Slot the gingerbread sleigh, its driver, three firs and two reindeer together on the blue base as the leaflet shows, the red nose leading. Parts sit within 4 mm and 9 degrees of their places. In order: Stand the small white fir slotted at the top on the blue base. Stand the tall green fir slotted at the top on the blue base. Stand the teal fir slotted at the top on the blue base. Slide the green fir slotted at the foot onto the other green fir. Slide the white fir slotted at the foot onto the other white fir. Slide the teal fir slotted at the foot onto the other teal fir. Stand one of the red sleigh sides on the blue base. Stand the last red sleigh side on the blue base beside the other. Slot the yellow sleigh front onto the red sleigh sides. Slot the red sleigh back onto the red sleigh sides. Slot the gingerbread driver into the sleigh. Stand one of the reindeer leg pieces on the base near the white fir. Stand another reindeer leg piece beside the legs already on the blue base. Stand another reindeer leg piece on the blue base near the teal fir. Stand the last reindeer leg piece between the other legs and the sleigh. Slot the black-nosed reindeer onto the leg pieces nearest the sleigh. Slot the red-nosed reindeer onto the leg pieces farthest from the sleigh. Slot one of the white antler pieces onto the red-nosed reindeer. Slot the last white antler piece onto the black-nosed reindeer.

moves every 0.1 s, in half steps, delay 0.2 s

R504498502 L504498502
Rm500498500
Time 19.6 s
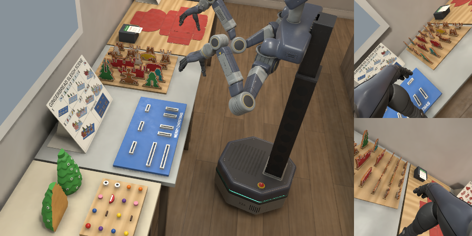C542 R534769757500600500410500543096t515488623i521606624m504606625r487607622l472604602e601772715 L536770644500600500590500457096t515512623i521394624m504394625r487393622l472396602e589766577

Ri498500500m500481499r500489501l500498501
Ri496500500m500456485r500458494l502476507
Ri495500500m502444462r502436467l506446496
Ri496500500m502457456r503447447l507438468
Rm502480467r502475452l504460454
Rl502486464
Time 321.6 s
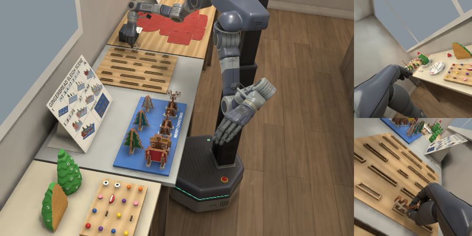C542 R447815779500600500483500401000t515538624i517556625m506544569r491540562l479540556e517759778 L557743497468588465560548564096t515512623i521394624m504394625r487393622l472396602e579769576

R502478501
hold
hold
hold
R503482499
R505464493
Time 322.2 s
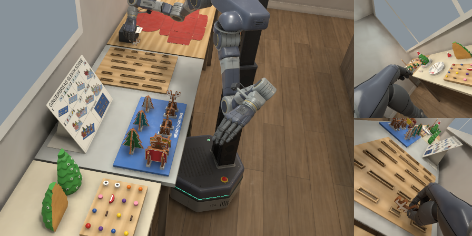C542 R447811779500600500483500401000t515538624i517556625m506544569r490541561l478541555e518758779 L556743497468588465560548564096t515512623i521394624m504394625r487393622l472396602e579769576

R510444476e519500508
R515434457500502500500e526508506
R524438434e530520495
R530450415498502499500e528530483
R533462403e528536475
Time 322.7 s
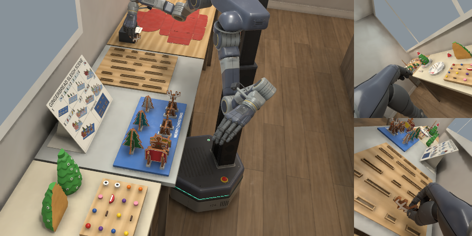C542 R449799773500600500482500402000t515538624i517556625m506544569r490541561l478541555e523760780 L557743497468588465560548564096t515512623i521394624m504394625r487393622l472396602e579769576

R534474400t502504499e523536470
R535484398498500499500e522536468
R535490398497502501500e519536464
R534494400e518534462
R534498400498502499500
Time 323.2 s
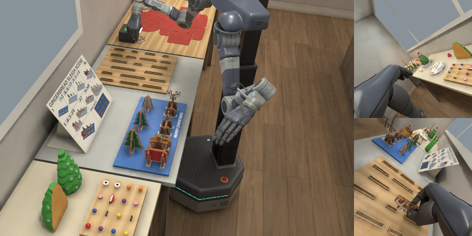C542 R459791743500600499481499402000t516538624i517556625m506544569r490541561l478541555e530770771 L556743497468588465560548564096t515512623i521394624m504394625r487393622l472396602e579769576

R533500397
R533500397
R535498398498500499500
R536498400496502500500e509520463
R536500400
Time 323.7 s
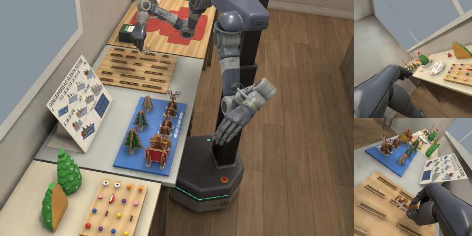C542 R467790717500600499480499402000t516538625i517556625m506544569r490541561l478541555e532778760 L556743497468588465560548564096t515512623i521394624m504394625r487393622l472396602e579769576

R535500398
R535500398498502499500
R534498400
R534498400
R534500400
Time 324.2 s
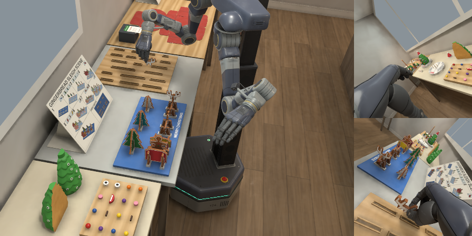C542 R476790688501600497478498402000t516538625i517556625m506544569r490541561l478541555e531781751 L557743497468588465560548564096t515512623i521394624m504394625r487393622l472396602e579769576

R534500400497502501500e460494482
R534498400
R536498400497502501500
R534500401
R534500401
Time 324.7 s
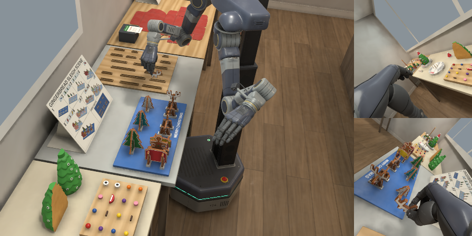C542 R485790660500600497478497403000t516538625i517556625m506544569r490541561l478541555e519780744 L557743497468588465560548564096t515512623i521394624m504394625r487393622l472396602e579769577

R532498399498502499500
R532498399
R532500399497502501500e449472428
R532502401e458470423
R532504401497502501500e468470418
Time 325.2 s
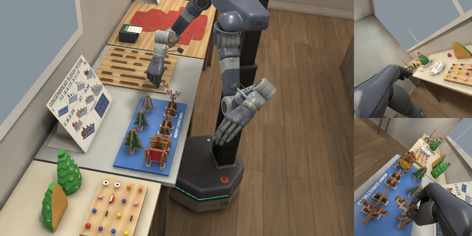C542 R495790629501600496476497403000t516538625i517556625m506544569r490541561l478541555e503774727 L556743497468588465560548564096t515512623i521394624m504394625r487393622l472396602e579769577

R529510406e482474422
R526518420497504501500e493480432
R515524446
R507524473
R501516492498500499500
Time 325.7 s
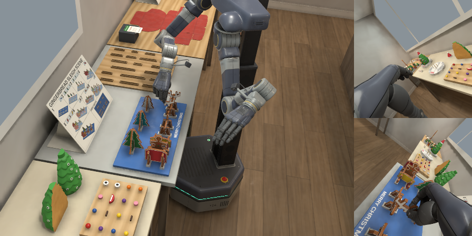C542 R503795605500600496475496403000t516538625i517556625m506544569r490541561l478541555e498767708 L557743497468588465560548564096t515512623i521394624m504394625r487393622l472396602e579769577

hold
hold
hold
hold
hold
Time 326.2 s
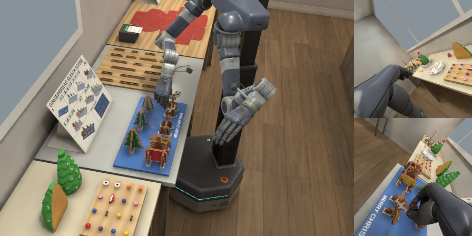C542 R503797604501600495475495403000t516538625i517556625m506544569r490541561l478541555e499768707 L557743497468588465560548564096t515512623i521394624m504394625r487393622l472396602e579769577

hold
R500498504
hold
Rt500504499
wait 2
R502502501500496500500
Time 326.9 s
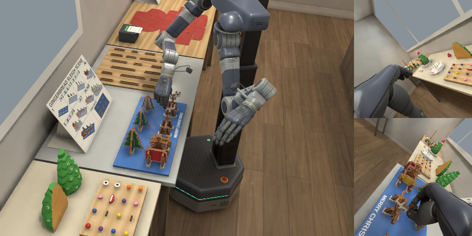C542 R503797604501600495475495403000t515538625i517556625m506544569r490541561l478541555e499768708 L557743497468588465560548564096t515512623i521394624m504394625r487393622l472396602e579769577

R500506500502494501500
R499508502502492501500
R502510501500492500500
R502518501500496500500
R501526503
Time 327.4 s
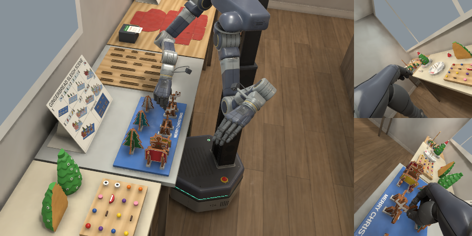C542 R503799604501600496480496402000t515538625i517556625m506544569r490541561l478541555e498768708 L557743497468588465560548564096t515512623i521394624m504394625r487393622l472396602e579769577

R501530503
R501526503
R501514503
hold
R501500503
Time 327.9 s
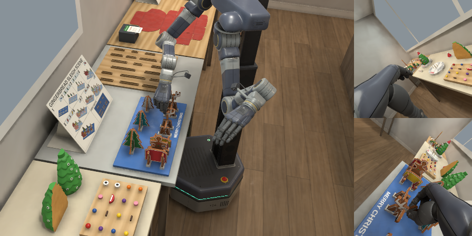C542 R503805604501600496480496402000t515538625i517556625m506544569r490541561l478541555e500769709 L557743497468588465560548564096t515512623i521394624m504394625r487393622l472396602e579769577

hold
Rt500504499i500497499
Rt500501500i500499500
Rt500499500i500501500
Rt500498500i500502500
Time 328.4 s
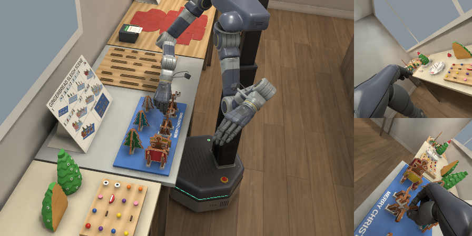C542 R503805604501600496480496402000t515538625i516556626m506544569r490541561l478541555e500770709 L557743497468588465560548564096t515512623i521394624m504394625r487393622l472396602e579769577

Rt500496500i500503500
Rt500495500i499505500
Rt500493500i499506500m500500502r500500502l500500502
Ri499505500r500499503
Rm500500502
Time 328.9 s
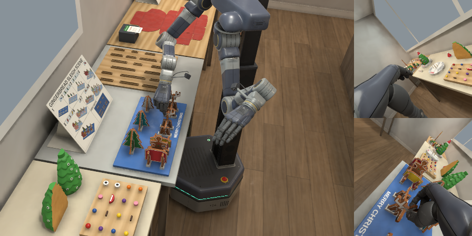C542 R503805604501600496480496402005t515532625i516561625m506544569r490541561l478541556e501770709 L557743497468588465560548564096t515512623i521394624m504394625r487393622l472396602e579769577

Rm500500502r500500502l500500501
Rm500500502r500500502l500500501
Rm500500502
R501496503m500500502r500500502
R501484503m500500502l501499501
R501468503
R502448505
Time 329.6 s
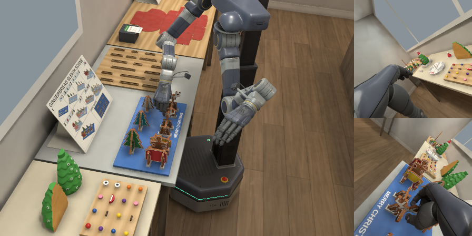C542 R503805604501600496480496402010t515529625i516564626m506544573r490540566l478540558e500769709 L557743497468588465560548564096t515512623i521394624m504394625r487393622l472396602e579769577

R501428507l500499501
R498412510e469468485
R498404516e466462484
R494404526e470464490
R495408535l501500500e474468496
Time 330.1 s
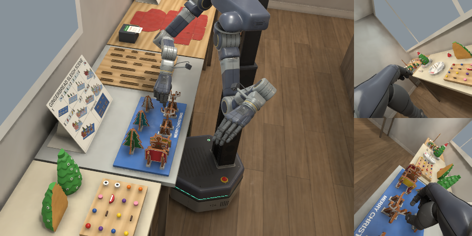C542 R502787605500600496480496402010t515529625i516565626m506544574r490540566l478539560e494763706 L557743497467588465560548564096t515512623i521394624m504394625r487393622l472396602e579769577

R490418550e475476509
R487430564
R483454573
R483478573
R488500556
